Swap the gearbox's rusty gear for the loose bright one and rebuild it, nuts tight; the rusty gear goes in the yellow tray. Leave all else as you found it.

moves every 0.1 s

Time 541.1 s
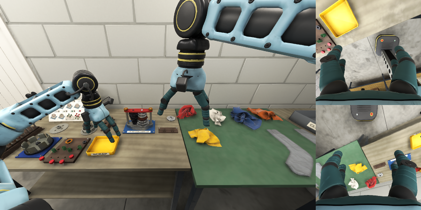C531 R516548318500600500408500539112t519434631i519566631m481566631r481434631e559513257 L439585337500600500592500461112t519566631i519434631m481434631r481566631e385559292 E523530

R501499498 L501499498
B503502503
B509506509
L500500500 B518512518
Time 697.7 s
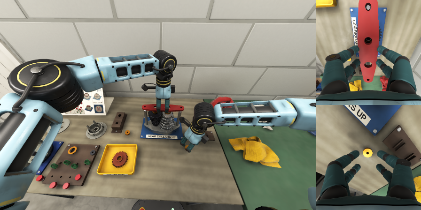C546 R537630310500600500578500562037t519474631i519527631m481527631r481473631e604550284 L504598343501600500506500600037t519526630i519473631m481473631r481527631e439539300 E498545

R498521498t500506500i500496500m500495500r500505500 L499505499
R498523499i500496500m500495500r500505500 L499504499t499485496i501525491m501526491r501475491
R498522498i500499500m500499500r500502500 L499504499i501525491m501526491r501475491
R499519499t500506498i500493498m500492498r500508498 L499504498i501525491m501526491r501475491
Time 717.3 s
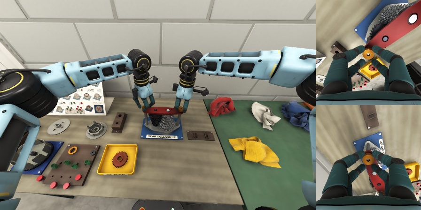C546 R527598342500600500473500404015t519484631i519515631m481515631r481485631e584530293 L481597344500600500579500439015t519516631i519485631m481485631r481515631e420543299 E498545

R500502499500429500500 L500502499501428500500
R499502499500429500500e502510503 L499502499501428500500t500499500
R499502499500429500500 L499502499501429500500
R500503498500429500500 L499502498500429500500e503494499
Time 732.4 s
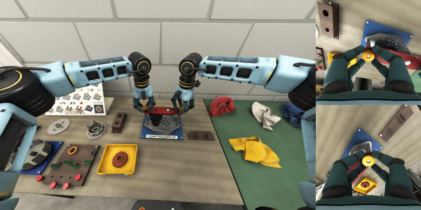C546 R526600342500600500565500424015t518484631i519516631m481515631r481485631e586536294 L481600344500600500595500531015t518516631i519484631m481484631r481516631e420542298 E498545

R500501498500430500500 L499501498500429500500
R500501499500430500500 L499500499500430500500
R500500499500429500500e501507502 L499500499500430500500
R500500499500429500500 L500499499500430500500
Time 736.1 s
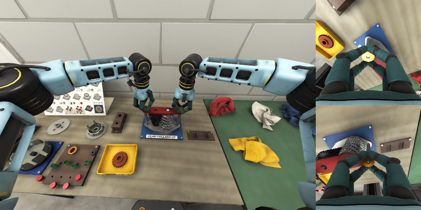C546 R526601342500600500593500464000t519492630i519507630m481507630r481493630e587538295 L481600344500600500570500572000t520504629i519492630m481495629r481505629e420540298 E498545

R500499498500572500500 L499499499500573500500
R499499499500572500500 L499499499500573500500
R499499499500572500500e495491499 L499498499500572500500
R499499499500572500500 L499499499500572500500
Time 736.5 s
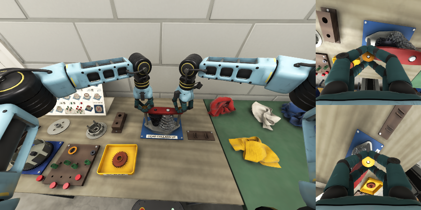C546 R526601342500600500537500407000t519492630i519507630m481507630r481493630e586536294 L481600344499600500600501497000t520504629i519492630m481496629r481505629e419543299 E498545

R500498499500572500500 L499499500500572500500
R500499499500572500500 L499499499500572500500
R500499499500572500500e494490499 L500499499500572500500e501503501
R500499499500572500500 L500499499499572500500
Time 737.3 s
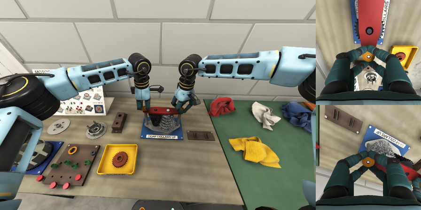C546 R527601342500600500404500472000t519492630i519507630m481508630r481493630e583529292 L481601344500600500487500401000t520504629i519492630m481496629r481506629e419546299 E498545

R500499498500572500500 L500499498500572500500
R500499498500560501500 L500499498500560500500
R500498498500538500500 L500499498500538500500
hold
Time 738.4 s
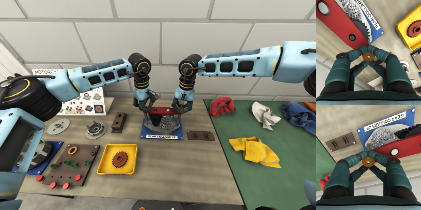C546 R527601341500600500406500535000t518492630i519507630m481508630r481493630e581525291 L481600344500600500430500428000t520504630i519492630m481496629r481506629e419548299 E498545

R499498498
hold
Lt499493497i500514494m500509496r500491496
Lt499492496i500515493m500511494r500489495
Li500516492m500512494
R500497498500499500500t500504499i501493497m501493497r501507497 L499498498500499500500
R500494498500493500500t500501500i500498499m500498499r500502499 L499494498500493500500t499497498i500511495m500506497r500494497
R500490498500483500500t500499500i500501500m500501500r500499500 L499490498500484500500t499505500i500501498m500496500r500503500
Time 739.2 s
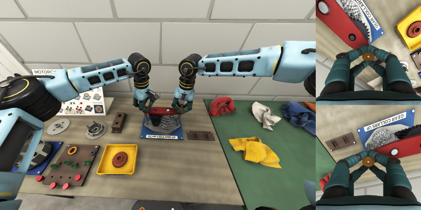C546 R526600341500600500406500533000t519491630i519508630m481509630r481492630e581525291 L481600344500600500432500427000t520504630i519492631m481496629r481505629e419548299 E498545

R499490498500465500500t500497500i500503500m500503500r500497500 L499490497501465500500t499510501i500494500m500490501r500509501
R499492497501448500500t500496500i500502500m500504500r500497500 L499491497501448500500t499510501i500493500m500490501r500510501e502491499
R500496497500437500500i500501499e503509504 L499495497501436500500t499509501i500494501m500491501r500510502
R500500499500432500500i500503500m500503500r500497500e504511504 L499499499500431500500t499504501i500497501m500496501r500505502
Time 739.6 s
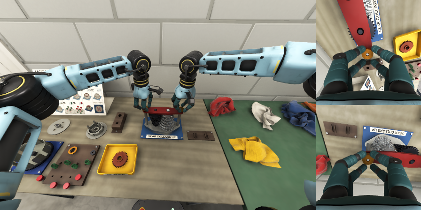C546 R526598341500600500401500484007t519488630i519511631m481512631r481489630e583527292 L481598344500600501475501403014t519515631i519486631m481486631r481515630e419545299 E498545

R500501501500430500500t500498500i500503500m500502500r500497500 L500501501500430500500t499500500r500501500
R500503500500429500500i500503500m500502500 L500502500500430500500t500499500r500499500
R500502499500429500500t500498501i500503501 L500502499500430500500t500499500
R500502498500430500500r500499501 L500502498501429500500
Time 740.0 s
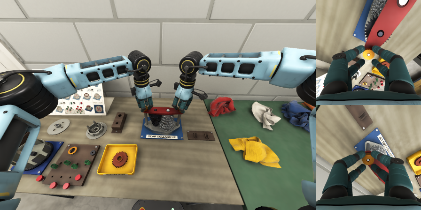C546 R526599341500600500444499417012t519486630i519514631m481514631r481486630e585531293 L481599344500600500553500415016t518516631i519484631m481484631r481516631e419544299 E498545

R500502498501430500500e502509503 L499502498501429500500
R499502498501430500500 L499502498501429500500
R499502499501429500500r500499500 L499502499500430499500e502493499
R499502499500429500500 L500502499500430499500
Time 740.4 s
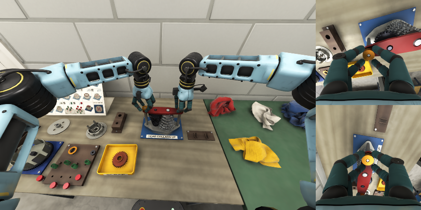C546 R526599342500600500521500402014t519485631i519515631m481515631r481485631e586534294 L481599344500600500598500480015t518516631i519484631m481484631r481515631e419543299 E498545

R500502499500430500500 L500502499500430500500
R500502499500430500500 L500502499501429500500
R500501499501430500500 L499501499501429500500
R500501499501429500500e501507502 L499500498501429500500
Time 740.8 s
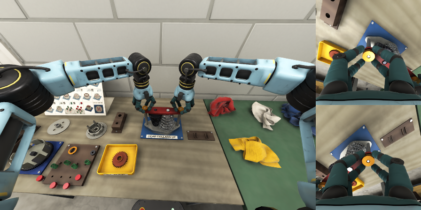C546 R526600342500600500585500448014t519485631i519515631m481515631r481484631e587538295 L481600344500600500582500558015t518516631i519484631m481484631r481515631e420540298 E498545

R500500498500429500500 L499499498500430500500
R500499498500430500500 L500499499500430500500
R500499499500430500500 L500500499500430500500
R500500499500430500500 L500500499500429500500
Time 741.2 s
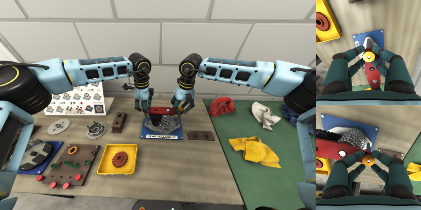C546 R527600341500600500596500526014t519485631i519515631m481515631r481484631e587540295 L481600344500600500515500599015t518516631i519484631m481484631r481515631e420538298 E498545

R500500499500429500500e500505502 L500499499500429500500e504491497
R500499499500429500500 L499499499501429500500
R499499498500430500500 L500499498501430500500
R499499498500430500500 L500499498501430499500
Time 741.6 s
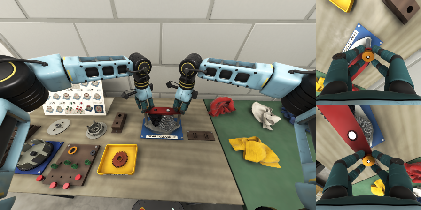C546 R527600342500600500547500588014t519485631i519515631m481515631r481484631e588542295 L481600344499600500438499578015t518516631i519484631m481484631r481515631e421535297 E498545

R500500499500430500500 L499500499500430499500
R500500499500429500500e500505501 L499499499500430499500
R500500499500429500500 L499499499500429500500
R499499499500433500500 L500499499500433500500
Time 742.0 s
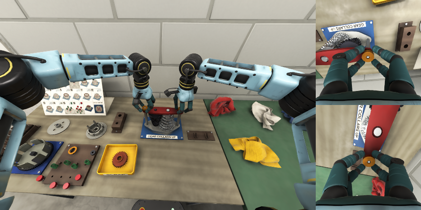C546 R527600341500600500468500595014t519485631i519515631m481515631r481484631e588544296 L481600344500600500400500509015t518516631i519484631m481484631r481515631e422532296 E498545

R499499499500452500500 L500499499500452500500e506492498
R500499499500474500500 L500500499500474500500
L499499499
hold
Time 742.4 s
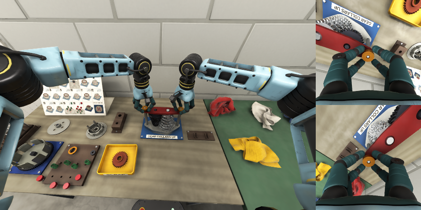C546 R527600342500600500432500574014t519485631i519515631m481515631r481484631e588545296 L481600344499600500405499468015t518516631i519484631m481484631r481515631e424530295 E498545

hold
hold
Rt500505500i500494500m500496501r500505500 Lt500495500i500506500m500505500r500495500
R499500499500504500500 L500499499500504499500
R499500499500522500500t500505500i500494500m500496500r500505500 L500499499500522499500t500495500i500506500m500505500r500495500
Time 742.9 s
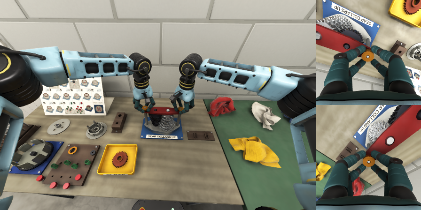C546 R527600342500600500433500574007t519488631i519512631m481513631r481487631e588545296 L481600344500600500405500468009t518512631i519487632m481487631r481512631e424530295 E498545

R499500499500543500500t500506500i500494500m500494500r500505500 L499499499500543500500t500494500i500501500m500506500r500495500
R499499499500560500500t500505500i500494500m500499500r500505500e497493500 L499500499500559500500t500499499i500503499m500502499r500499499
R499499499500567500500t500500499r500505500 L499500499500567500500t500497498i500509496m500506497r500493497
R500499499500569500500t500502499i500497499m500496499r500502499 L500500498500569500500t500494496i500515493m500512494r500488494
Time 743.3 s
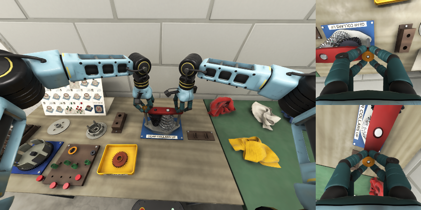C546 R526600342500600500484500599000t519491632i519508632m481512632r481490632e588543296 L481600344500600500403500524003t519509631i519490631m481490631r481510631e422533296 E498545

R500500498500569500500t500507497i500491496m500489496r500508496 L499499498500569500500t500491496i500517492m500515493r500485493
R500500498500570500500t500511496i500486492m500484493r500513493 L499499498500569500500m500514493
R500499498500570500500t500512494i500483490m500481491r500517491 L499498498500569500500
R499499498500570500500r500516492e497494500 L499498498501569500500
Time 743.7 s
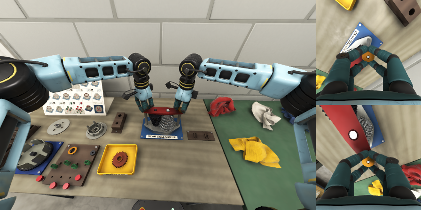C546 R526601342500600500559501580000t519496630i519505630m481508631r481493630e588542295 L481601344500600500450500586000t519507629i519492630m481493630r481508630e421537297 E498545

R499498498500569499500t499508496i500485492 L499498498501569500500
R499498498500569499500 L499498498501569500500
R499498498501569500500 L499498498500569500500e501506502
R499498498501570500500e497492499 L499498498500569500500
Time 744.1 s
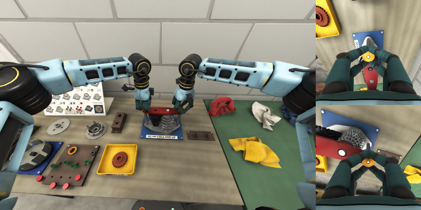C546 R526601341500600500599500514000t520497629i519504630m481506630r481494630e587540295 L481600344500600500526500596000t519507630i519493630m481493630r481508630e420539297 E498545

R499498498501570500500 L499498499500569500500
R499498498500570500500 L499498499500570500500
R499498498500569500500 L499498498501570500500
R499498498500569500500e496492499 L499498498500569500500
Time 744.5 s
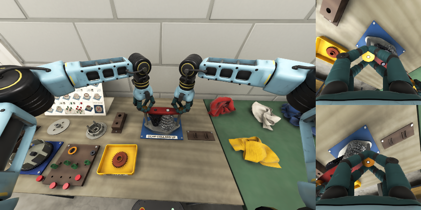C546 R526601342500600500579500438000t520497629i519504630m481506630r481494630e587538294 L481601344500600500588500548000t519506629i519492630m481493630r481508630e419541298 E498545

R499497498500570500500 L499498498500569500500t499495498i500512494m500510495r500489495
R499497498500570500500 L499498498500569500500t499494497i500513493m500511494r500488494
R499497498500570500500 L499498498500569500500i500514493m500512494r500487494
R499498498500569500500e494490499 L499498498500570500500t499497498i500510495m500507496r500491496
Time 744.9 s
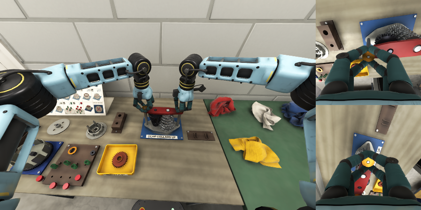C546 R526601341500600500510500401000t520497629i519504630m481506630r481494630e586535293 L481600344500600500596500472000t519506629i519492630m481495629r481508630e419544298 E498545

R499498498500569500500 L499498498500570500500t499497498m500506497
R499497498500570500500 L500498498500570500500t499497499e501504501
R499497498500570500500m500486493 L500497498500570500500i500512495m500505498r500490496
R499497498500570500500 L500497498500570500500t499498499i500514494m500505497r500488494
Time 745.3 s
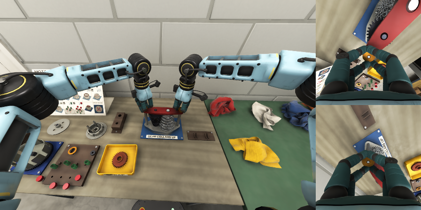C546 R526601341500600500437500423000t520493631i519501629m481507631r481498629e585531292 L481601344500600500547500412000t520501627i519491630m481500627r481509630e419545298 E498545

R499497498500567500500i500489494 L500497498500570500500t498499500i500516493m500506497r500485493
R500497499500549500500 L500498497500570500500t498498499i500517492m500506497r500484492
Rt499513494 L500499497500566500500t498500500i500517492m500503499
R500498499499513499500 L499501497499548500500
